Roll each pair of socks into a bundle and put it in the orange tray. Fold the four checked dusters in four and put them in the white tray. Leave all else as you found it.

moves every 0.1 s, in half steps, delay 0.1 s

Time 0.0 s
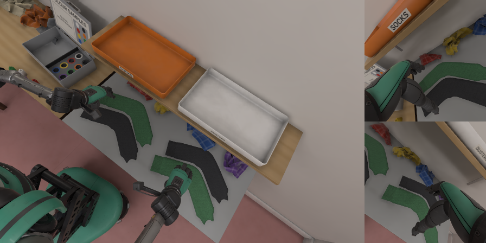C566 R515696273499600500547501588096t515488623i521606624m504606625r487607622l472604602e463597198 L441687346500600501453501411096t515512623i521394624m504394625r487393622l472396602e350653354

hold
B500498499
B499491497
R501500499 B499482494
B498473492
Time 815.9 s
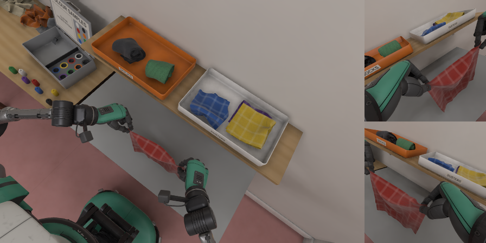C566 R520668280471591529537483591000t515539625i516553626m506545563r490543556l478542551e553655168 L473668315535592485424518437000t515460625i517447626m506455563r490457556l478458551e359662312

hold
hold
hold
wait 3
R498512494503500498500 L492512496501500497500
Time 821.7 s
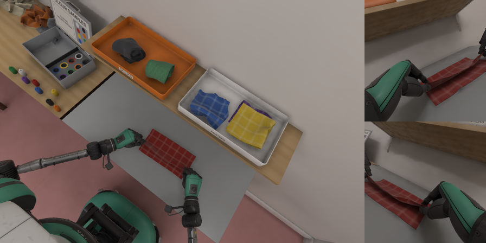C566 R532733288485573566527438574000t515539625i517552626m506545563r490543556l478542551e531697157 L480733323566574513442562446000t515460625i517447626m506455563r490457556l478458551e354706277

hold
hold
R492508488502500499500 L492506488502502499500
R484516477503500498500 L484514477502502496500
R482516474505500497500 L483516473504502495500
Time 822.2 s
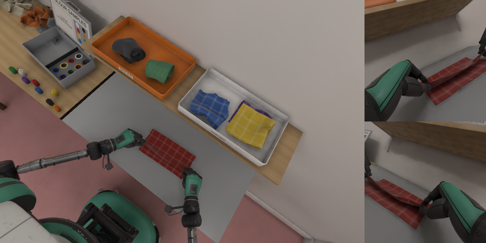C566 R532734288485573566526438574000t515539625i517553626m506545563r490543556l478542551e530697156 L480734322567574513442562446000t515460625i517447626m506455563r490457556l478458551e354706276

R484512477 L487512477
R490508485503500501500 L490508485502500499500
R495504493 L494504492
L498502497
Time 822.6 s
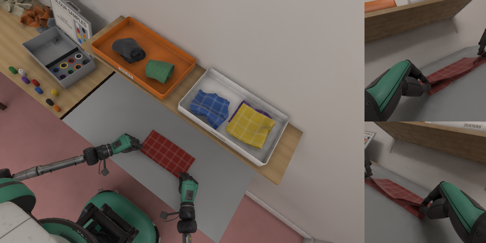C566 R528737283487572568525436573000t515539625i517552626m506545563r490543556l478542551e524700151 L477737317568572513443564448000t515460625i517447626m506455563r490457556l478458551e351707269

hold
hold
R499498498t503530486i506470485 L500498500t503468485i506530484
Rt502521491i504480491m500500503r500499502l500499501 Lt502479491i503520491m500500502r500501502l500501501
R500496500t500501497i500500498m500499506r500499503l501497503 L500496500t501499497i501500497m500500506r500502507l501501503
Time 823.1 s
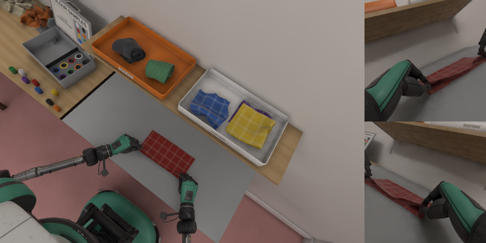C566 R527737283486571569526436572000t515539625i516552626m506545563r490543556l478542551e524700151 L476737317569572514443564448000t515460625i516446626m506455563r490457556l478458551e351707268

R503494501t500487499i498517500m500497509r500498508l501498507 L499494503t500514499i498486499m500501510r500502506l501503506
R506494501t500485499i499518499m500499508r500499505 L498494504t499517499i497484499m500501508l501502507
R507494500t500485501i499516500l500500504 L498494504t499516500i497485500r500500502
R506494498t500494501i500505500r500500502l500500502 L496494505t499507500i499494500m500500502r500500502
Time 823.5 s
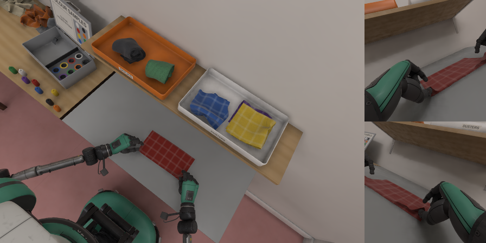C566 R528736283486572569526436572013t515527624i515567625m506543573r490541563l479539558e524700151 L476736317568572514443564448013t515473624i516433625m506456573r490460562l479461558e351707269

R507494495t500499500m500500501 L492492506t500501500i500499500r500500502l500500501
R510494490t500501500m500500501r500500502 L487494506r500500502
R514494485r500500502 L484494509r500500502
R519492482 L477492513
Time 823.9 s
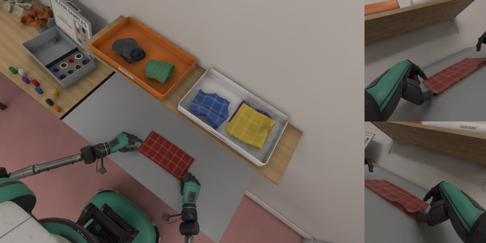C566 R530735282486572569526436572018t515524624i515570625m506543574r490540565l478539559e526698150 L474735318569572514443564448018t515476624i515430625m506456574r490460564l479461559e349705270

R522490482 L474490515
R525484480 L473486517
R524480481 L474480515
R519476485 L479478512
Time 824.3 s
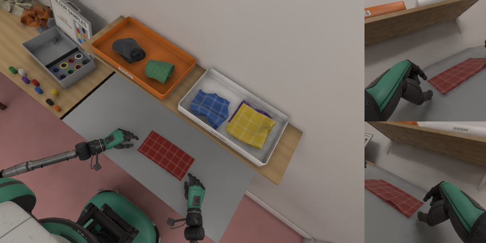C566 R535732277486572569526436572018t515524624i515570625m506543574r490540566l478539559e528694147 L469732322569572514443564448017t515476624i515430625m506456574r490460566l479461559e345701271

R514480488 L487478509
R507488495 L493486505
R503494501 L498496501
hold
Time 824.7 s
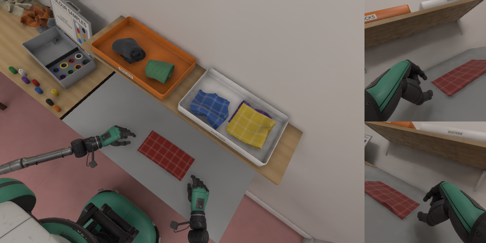C566 R537729275486572569526436572018t515524624i515570625m506543574r490540566l478539559e530689144 L466728324568572514443564448017t515476624i515430625m506456574r490460566l479461559e342697273

hold
R494498509496494498500t500497500i500503500
R490496517491486497500t500491500i500508500
R490496521488484496500t500486500i500513500
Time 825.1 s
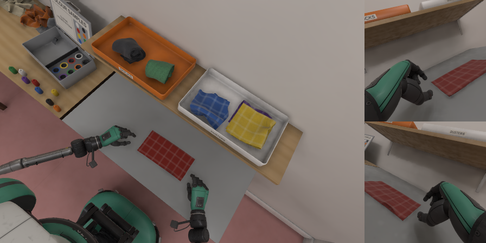C566 R536728277485573567523437574020t515523624i515572625m506543574r490540566l478539559e531688146 L466728324569572514443564448017t515476624i515430625m506456574r490460566l479461559e342697273

R492496520488484496500t500485500i500514500
R493496517487484495500t500490500
R493496517488484496500
R494496516489486498500
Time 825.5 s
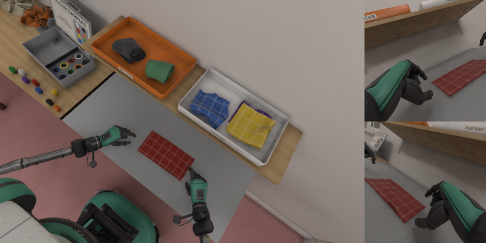C566 R534728281479579557511444582043t515507624i515587626m506543574r490540566l478539559e543677154 L466729324568572514443564448017t515476624i515430625m506456574r490460566l479461559e342697273

R493498515489486498500
R493498515488486496500
R491496518487484495500e523454547
R487498524487480495500e520456557
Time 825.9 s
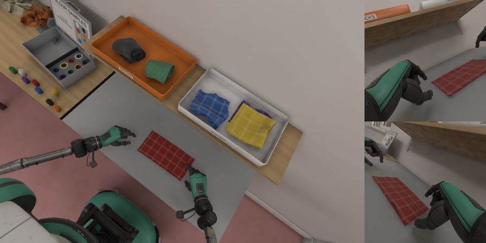C566 R533728284475584548502451587044t515506624i515587625m506543574r490540566l478539559e550666163 L466729324568572514443564448017t515476624i515430625m506456574r490460566l479461559e342697273

R485500527487476492500
R486500532486474487500
R482504534487472485500
R481504535489470484500
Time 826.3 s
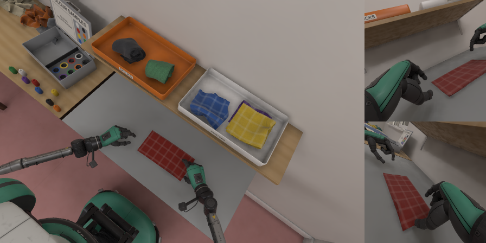C566 R529729290474590535482460590044t515506624i515587625m506543574r490540566l478539559e554657176 L466729324569572514443564448017t515476624i515430625m506456574r490460566l479461559e342697273

R480504534490470482500
R478504535490472482500
R478504535489472484500
R479504536490470485500
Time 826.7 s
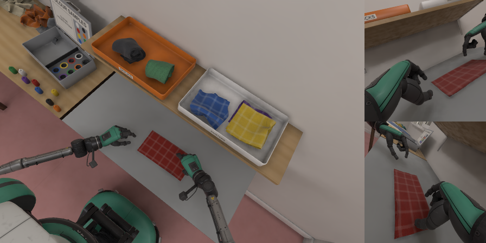C566 R525730297479595522458471586044t515506624i515587625m506543574r490540566l478539559e554650193 L466729324568572514443564448017t515476624i515430625m506456574r490460566l479461559e342697273

R479504536490470485500
R476506536489472484500
R476506536491472484500
R475510537493470486500
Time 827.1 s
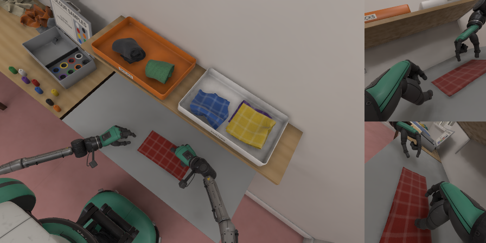C566 R521731303486598511439482578044t515506624i515587625m506543574r490540566l478539559e549646209 L466729324568572514443564448017t515476624i515430625m506456574r490460566l479461559e342697273

R473514538493468486500
R471516539495468486500
R472516537496470488500
R476514532495476489500
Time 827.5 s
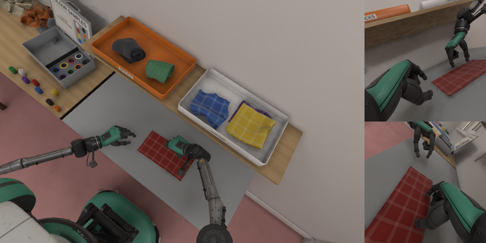C566 R516735313495600503420494559044t515506624i515587625m506543574r490540566l478539559e541648224 L466729324568572514443564448017t515476624i515430625m506456574r490460566l479461559e342697273

R482510523497482492500
R491504511499492496500
hold
hold
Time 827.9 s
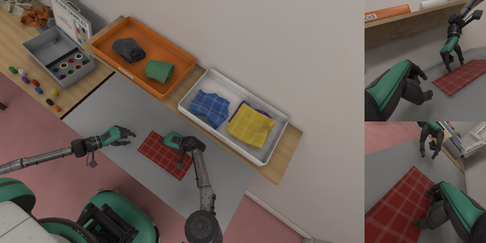C566 R512737316499600501414499550044t515506624i515587625m506543574r490540566l478539559e535651232 L466729324569572514443564448017t515476624i515430625m506456574r490460566l479461559e342697273

hold
R506496491502506503500t500503500i500497500 L506498501496504505500t500506500i500495500
R514490481502514506500t500508500i500493500m500500499r500500499 L511494502492506513500t500511500i500489500
R522486472502522510500t500502500i500498500m500501500r500499500 L516492501489508522500t500516500i500485500
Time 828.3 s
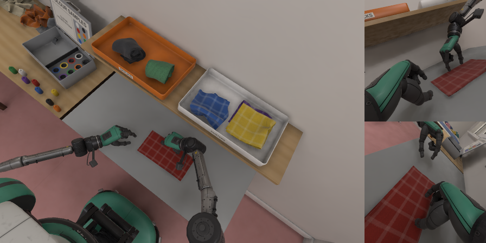C566 R513736315498600502415498553042t515508624i515585625m506543574r490540566l478539559e536651231 L467728324567574511441562448022t515479624i515427625m506456574r490460566l479461559e342696276

R525486466504526512500t500508500i500492500m500500499r500500499 L516494501485510527500t500513500i500488500
R527484465506528513500t500498500i500502500m500500501r500500501 L513496505483510529500
R524484464506530513500 L513496508486512529500
R522486465505528514500 L518496505491518526500
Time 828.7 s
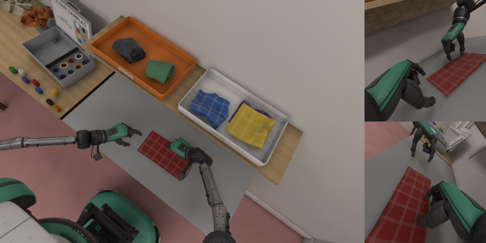C566 R518733308491599506428489569035t515512625i515581626m506543574r490540566l478539559e544648220 L469728325551586499427543447043t515493624i515413625m506456574r490460566l479461559e345681294

R522488465506526515500 L523498501496524522500
R523492467509528516500 L529500499501528519500
R523494467510528515500 L533500499504530517500
R522494465509526516500 L535500498506530515500
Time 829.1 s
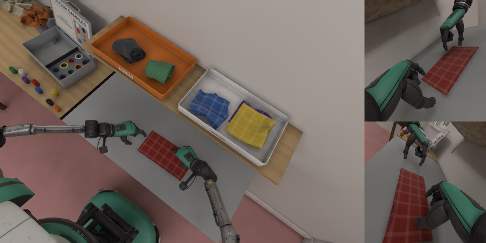C566 R522731302483598513444479580039t515509624i515584626m506543575r490540566l478539559e550647206 L473729325537592491414530458044t515494624i515413625m506456574r490460566l479461559e353673305

R520494466509526516500 L534500496505530514500
R522496468509528516500 L532502497505532514500
R520496466510528518500 L533502499505532514500
R520496466510526518500 L535502498506530515500
